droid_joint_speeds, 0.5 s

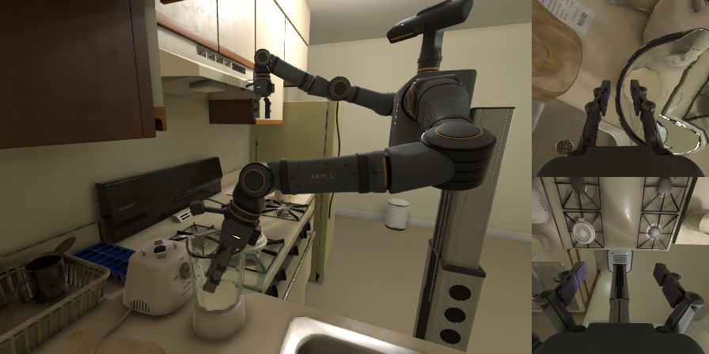R joints 98 -21 18 3 -115 22, 628 8 490, 0 0 -100, 0 -100 0, 106. L joints -6 68 84 59 -58 -154, 494 596 163, 39 18 -91, 47 -88 3, 34. Torso joints 937. Camera 232 966 479, 36 -91 -23, -93 -37 1

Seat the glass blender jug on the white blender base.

[0.00, 0.00, 0.00, 0.00, 0.00, 0.00, 0.00, 0.01, -0.01, -0.01, 0.00, -0.01, -0.01, 1.00, 0.000]
